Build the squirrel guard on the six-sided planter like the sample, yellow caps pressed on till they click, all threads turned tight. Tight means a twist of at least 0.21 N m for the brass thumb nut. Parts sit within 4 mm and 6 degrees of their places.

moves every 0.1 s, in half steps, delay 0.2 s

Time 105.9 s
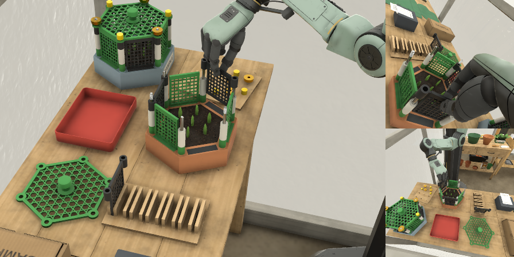C542 R524711541491599494416489446000t521547648i523566650m508554576r486552567e607666499

R500534498
R500538500
R500532500
R500518500
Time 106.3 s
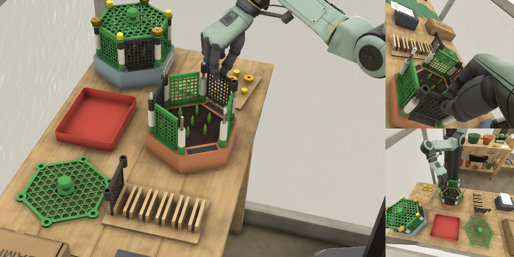C542 R524714541491599494416489446000t521547648i523566650m508554576r486552567e607666499

hold
hold
R500500500t503510497i501489496
R500502500t501503499i500496499
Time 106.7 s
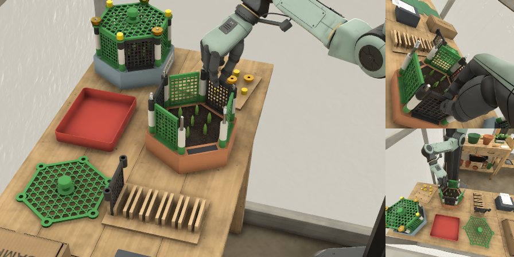C542 R524719541491599494416489446000t521547648i523567650m508554576r486552567e607666499

R500500500t500499500i500501500
R500498500
R500496500i500501500
R500490500t500499500i500501500
